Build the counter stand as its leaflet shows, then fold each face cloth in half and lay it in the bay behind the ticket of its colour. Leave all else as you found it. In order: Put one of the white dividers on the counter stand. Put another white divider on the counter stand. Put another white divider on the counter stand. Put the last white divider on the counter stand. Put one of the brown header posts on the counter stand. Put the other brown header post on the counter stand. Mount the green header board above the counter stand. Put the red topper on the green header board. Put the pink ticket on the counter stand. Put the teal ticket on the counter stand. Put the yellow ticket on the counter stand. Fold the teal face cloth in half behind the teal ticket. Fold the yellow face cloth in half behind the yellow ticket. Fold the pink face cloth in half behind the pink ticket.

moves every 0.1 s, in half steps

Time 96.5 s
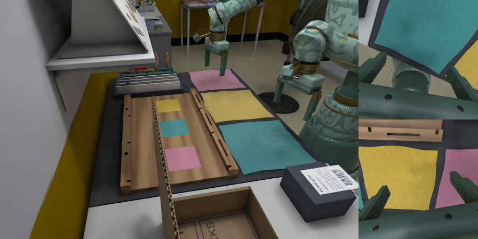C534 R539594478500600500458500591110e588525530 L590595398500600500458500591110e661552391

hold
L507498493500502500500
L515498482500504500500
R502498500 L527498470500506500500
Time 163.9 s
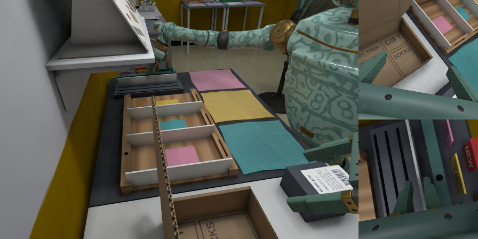C534 R462609514450586492483500599020e558577534 L550570309442571541558500582110e629585299

R498506500
R498514500
R496520497
R496526497
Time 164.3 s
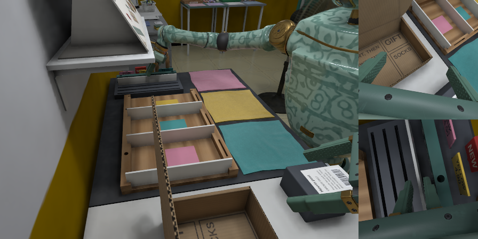C534 R461613514450586492483500599020e558578533 L550570309442571541558500582110e629585299

R494530499
R494530499
R496522499498500500500
R498516500
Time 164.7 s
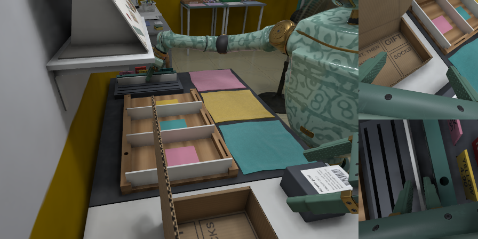C534 R460619514451587491483501599020e557581532 L550570309442571541558500582110e629585299

R500508500500500500500
hold
hold
R500498500500500500480
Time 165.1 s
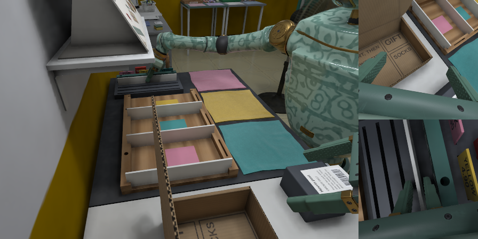C534 R460620514451587491483500599020e557582531 L550570309442571541558500582110e629585299

R500498500
hold
hold
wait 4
R502494500
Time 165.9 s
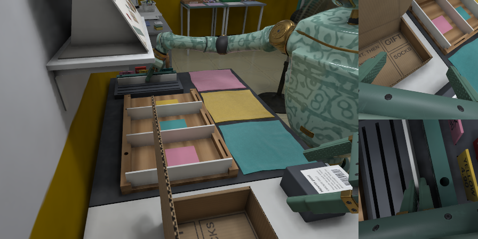C534 R460620514451587492483500599005e557582531 L550570309442571541558500582110e629585299

R502490500
R502484498
R502482498
R500480498
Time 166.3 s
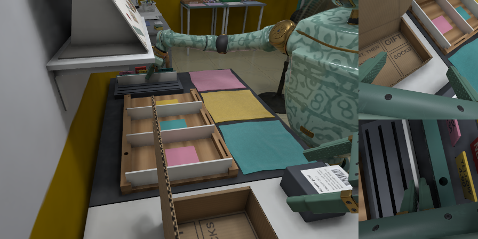C534 R460617514451587492483500599005e557581532 L550570309442571541558500582110e629585299

R500478500
R502478500
R502476500
R500478500
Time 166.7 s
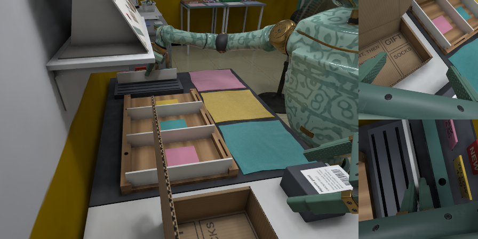C534 R460612514451587491483500599005e556579532 L550570309442571541558500582110e629585299

R500480500
R502484500
R502488500
R505490491
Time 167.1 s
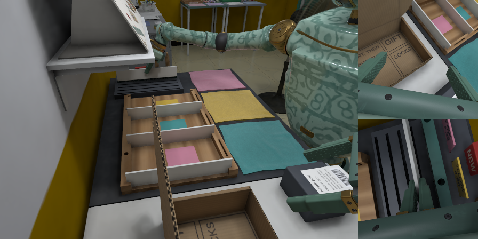C534 R460609513451587491483500599005e556578531 L550570309442571541558500582110e629585299

R513494480
R521496467
R527496456
R530496448e507502505
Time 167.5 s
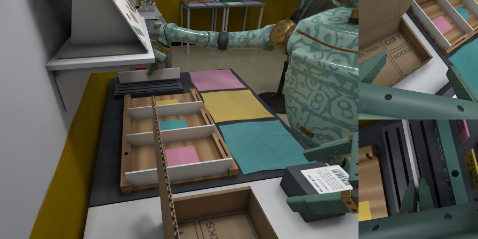C534 R464609505451587492483500599005e558577533 L550570309442571541558500582110e629585299

R531496446e504506501
R533498444
R533500444
R533502444500498500500
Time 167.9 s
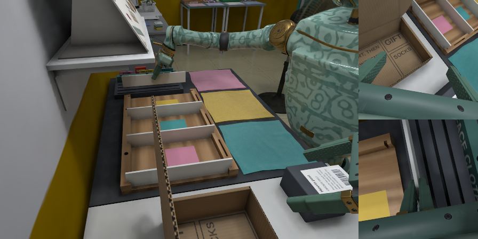C534 R471609492451587492483500599005e559578534 L550570309442571541558500582110e629585299

R531504444
R530506448
R527506454
R522506463
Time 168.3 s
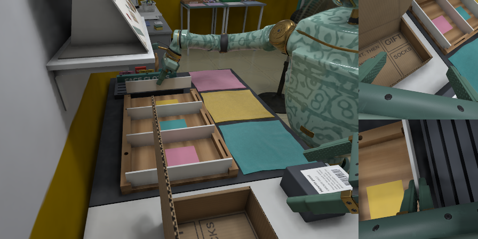C534 R477610481451586492483500599005e558580532 L550570309442571541558500582110e629585299

R514504474
R508502487
hold
hold
hold
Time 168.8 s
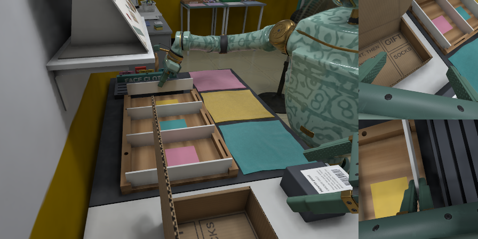C534 R479611479451587491483500598005e557581531 L550570309442571541558500582110e629585299

R502500500500502498500
hold
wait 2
R500500500
R500502500
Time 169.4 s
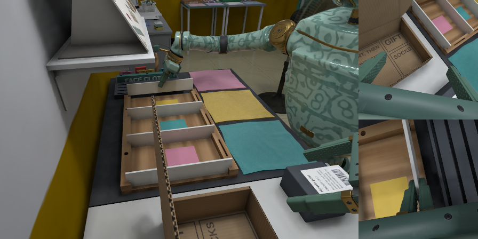C534 R479611479451587492484500599005e557581531 L550570309442571541558500582110e629585299

hold
R502502502
R502504502
hold
